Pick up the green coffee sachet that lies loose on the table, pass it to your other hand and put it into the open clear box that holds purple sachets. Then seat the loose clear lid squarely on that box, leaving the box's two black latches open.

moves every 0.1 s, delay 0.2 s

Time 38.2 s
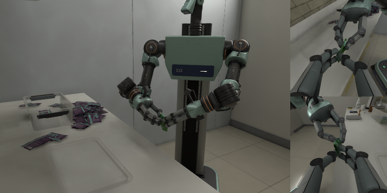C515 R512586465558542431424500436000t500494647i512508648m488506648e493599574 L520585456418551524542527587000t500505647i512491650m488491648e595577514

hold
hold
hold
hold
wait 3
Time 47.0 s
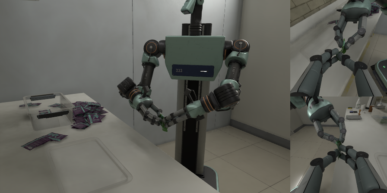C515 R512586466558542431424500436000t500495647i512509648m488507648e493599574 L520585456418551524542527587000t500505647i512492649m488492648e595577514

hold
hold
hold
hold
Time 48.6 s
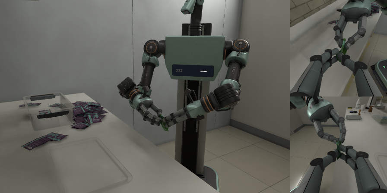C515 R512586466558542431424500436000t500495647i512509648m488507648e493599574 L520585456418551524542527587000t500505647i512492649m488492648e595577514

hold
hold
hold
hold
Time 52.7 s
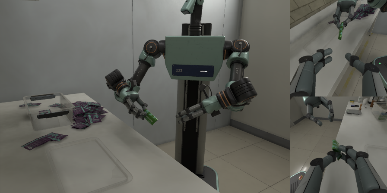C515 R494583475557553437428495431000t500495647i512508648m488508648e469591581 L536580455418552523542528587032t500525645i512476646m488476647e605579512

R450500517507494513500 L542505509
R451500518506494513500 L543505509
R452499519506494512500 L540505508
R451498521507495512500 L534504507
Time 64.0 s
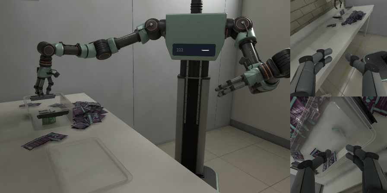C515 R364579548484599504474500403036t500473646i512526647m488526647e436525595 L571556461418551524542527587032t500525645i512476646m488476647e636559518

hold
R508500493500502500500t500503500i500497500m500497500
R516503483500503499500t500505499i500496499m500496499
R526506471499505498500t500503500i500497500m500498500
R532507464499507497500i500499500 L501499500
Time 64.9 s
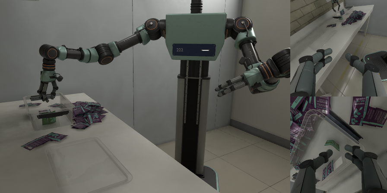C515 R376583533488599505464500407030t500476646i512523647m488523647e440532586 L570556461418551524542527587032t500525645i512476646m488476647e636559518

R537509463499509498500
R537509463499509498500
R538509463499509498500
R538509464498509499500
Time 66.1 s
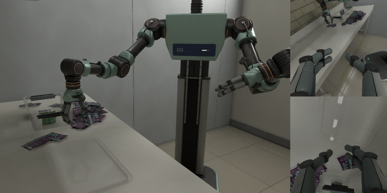C515 R421595487496600503433500426030t500476646i512523647m488523647e465545553 L571556461418551524542527587032t500525645i512476646m488476647e636559518

R543510470498508501500
R544510471497509501500
R544513473497509501500
R542515476497508502500
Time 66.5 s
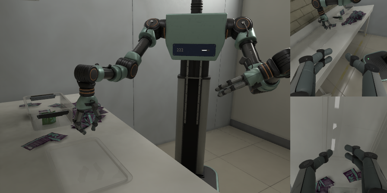C515 R441600472496600501423497436030t500476646i512523647m488523647e476545544 L571556461418551524542527587032t500525645i512476646m488476647e636559518

R537515480497507502500
R529514486498505502500
R520510491498504501500
R514507495498502501500
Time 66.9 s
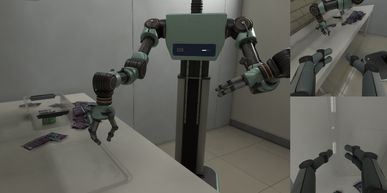C515 R458606461494600498416493446030t500476646i512523647m488523647e487545538 L571556461418551524542527587032t500525645i512476646m488476647e636559518

R508504498499501501500
R503501501
hold
hold
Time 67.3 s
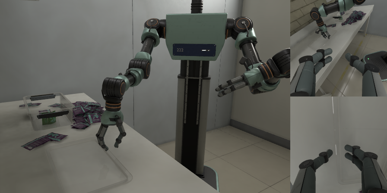C515 R464610458492600496414491449030t500476646i512523647m488523647e492545537 L571556461417551524542527587032t500525645i512476646m488476647e636559518

hold
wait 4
R499502501
R498507501499500499500
R499512501
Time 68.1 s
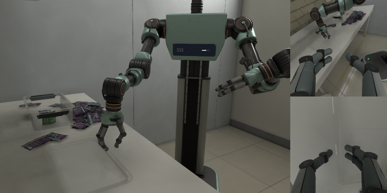C515 R464610458492600496414491450030t500476646i512523647m488523647e492545537 L571556461417551524542527587032t500525645i512476646m488476647e636559518

R499514502
R500512501
R500510501
R501507502
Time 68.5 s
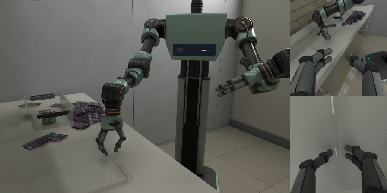C515 R464615458493600496414491450030t500476646i512523647m488523647e491544536 L571556461418551524542527587032t500525645i512476646m488476647e636559518

R501504502
hold
R500499501
R500499502
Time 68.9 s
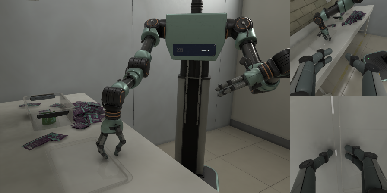C515 R464618458493600495414491450030t500476646i512523647m488523647e491542535 L571556461417551524542527587032t500525645i512476646m488476647e636559518

Rt500499500
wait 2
R500500502
R500501502
hold
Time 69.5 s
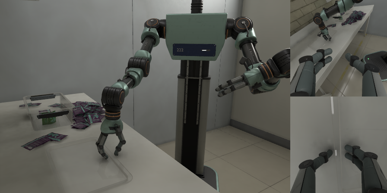C515 R464618457493600495414491450030t500476646i512523647m488523647e491542535 L571556461417551524542527587032t500525645i512476646m488476647e636559518

R500501502t500499500
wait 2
R500499502t500504500i500495500m500495500
R500497502
Rt500504500i500495500m500495500
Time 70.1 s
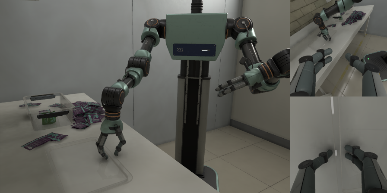C515 R464619457493600495414491450030t500476645i512523647m488523647e491542535 L571556461417551524542527587032t500525645i512476646m488476647e636559518

Rt500504500i500495500m500495500
R501498502t500504500i500495500m500495500
Rt500504500i500495500m500495500
Rt500504500i500495500m500495500
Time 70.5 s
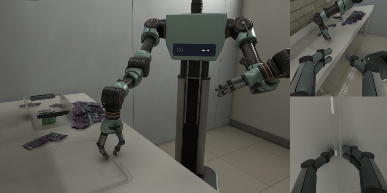C515 R463618458493600495414491450018t500481645i512517647m488517647e491542535 L571556461417551524542527587032t500525645i512476646m488476647e636559518

Rt500499500i500499500m500498500
Rt500508497i500492497m500493497
Rt500518492i500486494m500486494
Rt500525487i500481491m500482491
hold
R500499502i500481491m500482492
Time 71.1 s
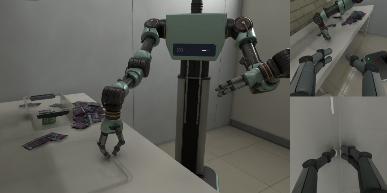C515 R464618458493600495414491450011t500485645i512513647m488513646e491542535 L571556461417551524542527587032t500525645i512476646m488476647e636559518

Rt500515493i500487494m500488495
Ri500486494m500487495
Rt500516492m500486494
Rt500517491i500485493
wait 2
R500500503
R500498503
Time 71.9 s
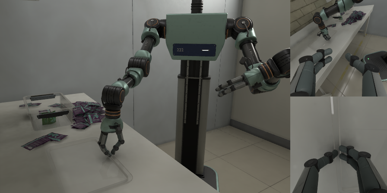C515 R464617457492600495414491450001t500490643i512509645m488509645e491542535 L571556461417551524542527587032t500525645i512476646m488476647e636559518

R500494502
R500490502
R500486502
R500484502
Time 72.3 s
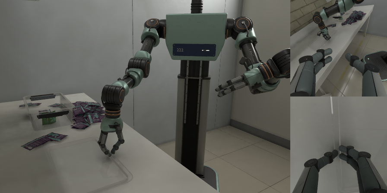C515 R464616458493600496414491450001t500491643i512509645m488509645e491543536 L571556461418551524542527587032t500525645i512476646m488476647e636559518

R500482501
R500482501
R500482501
R500482502
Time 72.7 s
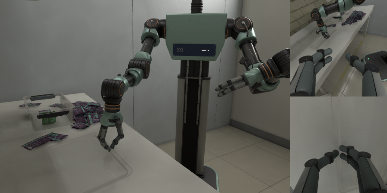C515 R464610458493600495414491450001t500492642i512510646m488510646e491545537 L571556461417551524542527587032t500525645i512476646m488476647e636559518

R500482502
R500483502
R500483501
R501484501
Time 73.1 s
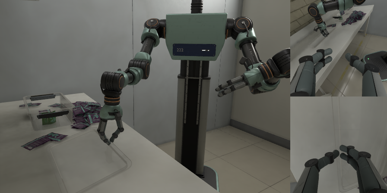C515 R464603458493600495414492450000t500493641i512511647m488511646e491545537 L571556461418551524542527587032t500525645i512476646m488476647e636559518

R501485501
R501485501
R500486501
R500489501
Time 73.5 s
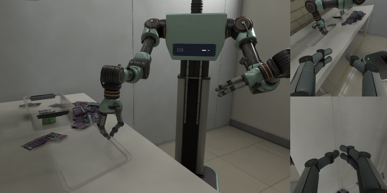C515 R464597458493600496414492450000t500493641i512511647m488511647e491545537 L571556461418551524542527587032t500525645i512476646m488476647e636559518

R500493501
hold
hold
hold
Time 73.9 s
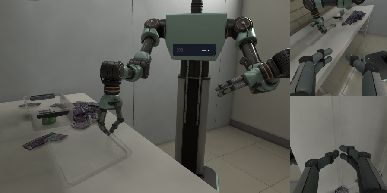C515 R464594458493600496414492450000t500493641i512511647m488511647e491544537 L571556461418551524542527587032t500525645i512476646m488476647e636559518

R500497502 L501497501
R500494502e500493499 L501494501e499494499
R500488502e500487499 L500488501e498488499
R500482501e500480498 L500483502e498482499
R500478502e500478498 L500479502e498479499
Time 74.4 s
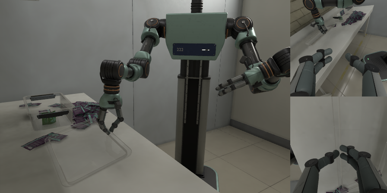C515 R464593458493600496414492450000t500493641i512511647m488511647e491544537 L571554461418551524542527587032t500525645i512476646m488476647e636558518

R500473501e500475498 L500474502e499476498
R500472501e500475498 L500472501e498476497
R500472501e500475498 L500472501e498476497
R501476502e500477498 L501476501e499477498
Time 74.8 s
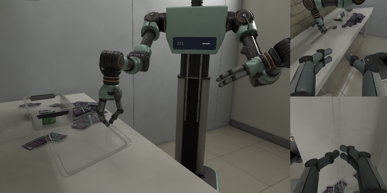C515 R464583458493600496414492450000t500493641i512511647m488511647e491536537 L571545461417551524542527587032t500525645i512476646m488476647e636550518

R501477501e500477499 L501477501e499478499
R501478501e500477498 L500479502e498478499
R500478501e500477498 L500479502e498478499
R500478502e500477499 L500479502e498478499
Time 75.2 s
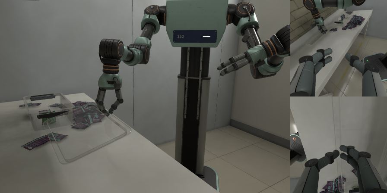C515 R464573458493600496414492450000t500493641i512511647m488511647e491526537 L571535461418551524542527587032t500525645i512476646m488476647e636540517

R500477502e500477499 L500478501e499478498
R500476502e500476498 L500477501e498477498
R500476501e500475498 L500476501e498477498
R500477501e500476498 L501477502e499477498
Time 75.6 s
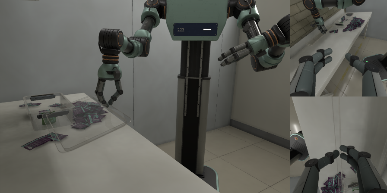C515 R464564458493600496414492450000t500493641i512511647m488511647e491517537 L571526461418551524542527587032t500525645i512476646m488476647e636531517

R500478501e500477498 L501478502e499478499
R500478502e500477499 L500479501e498478499
R501477502e500476499 L500478501e498477499
R501477502e500476498 L500477502e498477498
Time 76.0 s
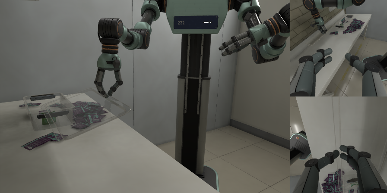C515 R464555458493600496414492450000t500493641i512511647m488511647e490508536 L571517461418551524542527587032t500525645i512476646m488476647e636522517

R501475501e500475498 L501476502e499477498
R500477501e500476498 L501478501e498477498
R500481501e500477499 L500482501e498479500
R500487502e500480499 L500487502e498483501
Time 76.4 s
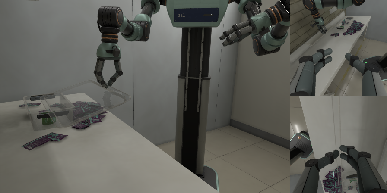C515 R464546458493600496414492450000t500493641i512511647m488511647e491499537 L571508461418551524542527587032t500525645i512476646m488476647e636513517

R500492502 L500492502
hold
hold
hold
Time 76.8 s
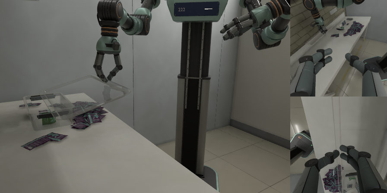C515 R464542458493600496414492450000t500493641i512511647m488511647e491492537 L571504461418551524542527587032t500525645i512476646m488476647e636506518

hold
R500498502
R497501505
R494505509
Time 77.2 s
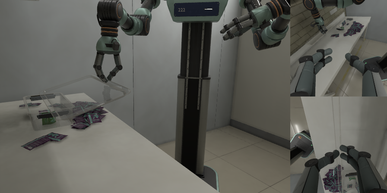C515 R464542458493600496414492450000t500493641i512511647m488511647e491492537 L571504461418551524542527587032t500525645i512476646m488476647e636507518

R490510514
R486513518500501500500
R480517523
R474520528
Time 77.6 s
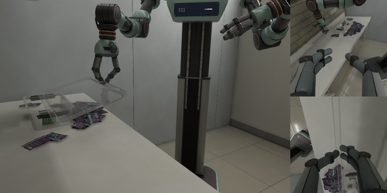C515 R460545461493600496414492450000t500493641i512511647m488511647e489495539 L571504461417551524542527587032t500525645i512476646m488476647e636507518

R472521531499500501500
R471519531498501502500
R471517531498501503500
R470516532498501504500
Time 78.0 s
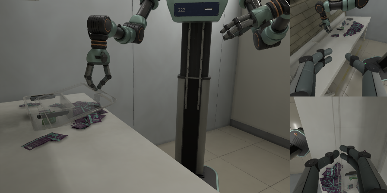C515 R450554473493600495414491451000t500493641i512511647m488511647e483501549 L571504461418551524542527587032t500525645i512476646m488476647e636507518

R470515532497500505500
R470514533497500506500
R470512534497499506500
R471510534497499506500
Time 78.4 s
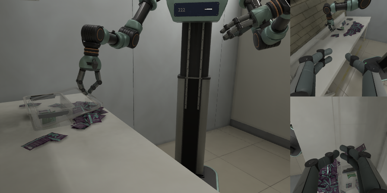C515 R437562485487599492414485452000t500493641i512511647m488511647e476507562 L571504461418551524542527587032t500525645i512476646m488476647e636507518

R471509535497499506500
R472509537497498506500
R473509537496497506500
R474509538497497505500
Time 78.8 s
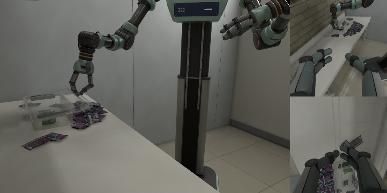C515 R424567500479597488416476451000t500494641i512511647m488511647e469510578 L571504461418551524542527587032t500525645i512476646m488476647e636507518

R475509540497496505500
R477508539498496504500
R479508540498496503500
R480509541498496502500
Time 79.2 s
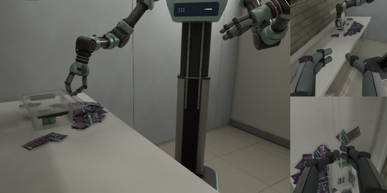C515 R413571515473595483421468448000t500494641i512511647m488511647e461507596 L571504461418551524542527587032t500525645i512476646m488476647e636506518

R481510543499497501500
R482509542500498500500
R481508541
R481507541
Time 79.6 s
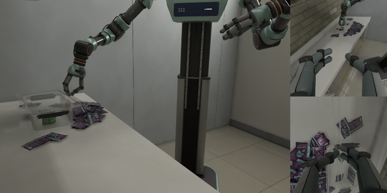C515 R405576532473594480424466445000t500494641i512511647m488511647e454498612 L571504461418551524542527587032t500525645i512476646m488476647e636506518

R480506543500501500500
R480505543500502499500
R479504542500503500500
R479503542500503500500
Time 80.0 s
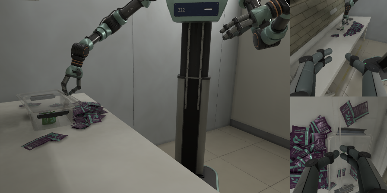C515 R396579549474594480424467445000t500494641i512511647m488511647e448488621 L570504461418551524542527587032t500525645i512476646m488476647e636506518

R480501542500504501500
R481500542500504501500
R484500538500504501500
R488500533500503501500
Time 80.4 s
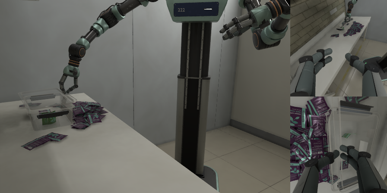C515 R387581567473595482421467449000t500494641i512511647m488511647e444479626 L570504461418551524542527587032t500525645i512476646m488476647e636506518

R492500527500503501500
R496500523
R498500517500501501500
R499499511500501501500
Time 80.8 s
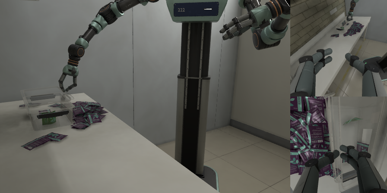C515 R382582580472594483419467452000t500494641i512511647m488511647e442473628 L570504461418551524542527587032t500525645i512476646m488476647e636506518

R500499506
R501498503
hold
hold
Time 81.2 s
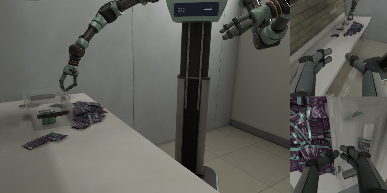C515 R381582584471594484418467453000t500494641i512511647m488511647e442471629 L570504461418551524542527587032t500525645i512476646m488476647e636506518

hold
hold
R502498500
R502498499
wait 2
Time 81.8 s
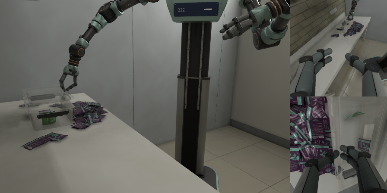C515 R382582583471594484418467453000t500494641i512511647m488511647e442471629 L570504461418551524542527587032t500525645i512476646m488476647e636506518

hold
R502501501
R502504501499500501500
R502506500
R501508500499500501500
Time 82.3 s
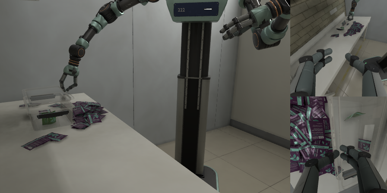C515 R382582583471594484418467453000t500494641i512511647m488511647e442471629 L570504461418551524542527587032t500525645i512476646m488476647e636506518

R502509500
R502509500499500501500
R501509500
R501509500
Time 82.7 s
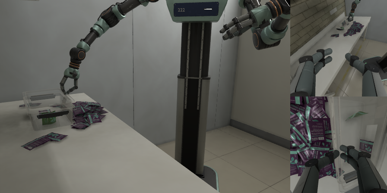C515 R382587583471594483418466453000t500494641i512511647m488511647e445477630 L570504461418551524542527587032t500525645i512476646m488476647e636506518

R501507500
R501506500
R501505501
R502504501
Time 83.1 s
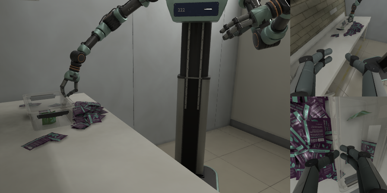C515 R382591583471594483419466453000t500494641i512511647m488511647e448483628 L570504461418551524542527587032t500525645i512476646m488476647e636506518

R502503501
R501502501
hold
R501500501
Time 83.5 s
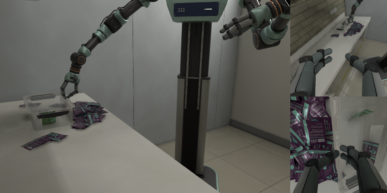C515 R382593582470594483419466453000t500494641i512511647m488511647e449486627 L570504461418551524542527587032t500525645i512476646m488476647e636506518

hold
hold
R501499501
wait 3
Rt500512494i500484491
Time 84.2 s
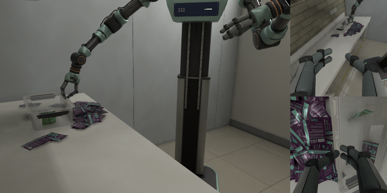C515 R382593583470594483419465453000t500494641i512511647m488511647e450486627 L571504461418551524542527587032t500525645i512476646m488476647e635506518

Rt500502499i500493495m500493495
Rt500488504i500506499m500506499
Rt500481505i500512500m500512500
Rt500479505i500514501m500514501
Ri500509501m500509501
Rt500496500
Rt500501500
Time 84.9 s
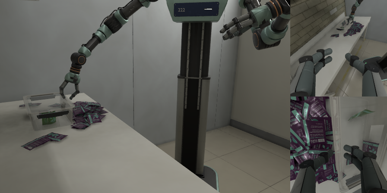C515 R382593583470594482419465453030t500476645i512522647m488522646e450486627 L571504461418551524542527587032t500525645i512476646m488476647e635506518

hold
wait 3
R501497501
R502493501
R504487501
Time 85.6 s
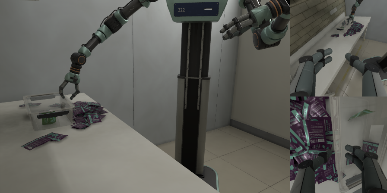C515 R382593583470594482419465453032t500475645i512524647m488524647e450486627 L571504461418551524542527587032t500525645i512476646m488476647e636506518

R506481500501499499500
R511477496502499497500
R516476487504500493500
R520476481505500491500
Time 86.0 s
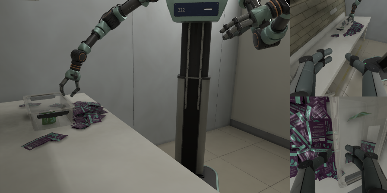C515 R384588583471594483419466452032t500475645i512524647m488524647e447480630 L570504461418551524542527587032t500525645i512476646m488476647e636506518

R521476479506500490500
R521477479506500490500
R521477479506500490500
R520478481505500490500
